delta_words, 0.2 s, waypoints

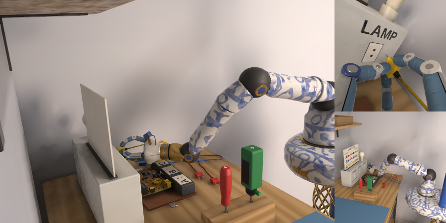R -189 410 1002, -97 0 23, 23 2 97, 14, tips 0 -8 140, 19 3 144, -19 3 144. Base. Camera 520, -2 26 97, 100 6 0

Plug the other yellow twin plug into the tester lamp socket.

R right 0 tipaway 0 close 14t500502499i468494480m533495480 B500500500
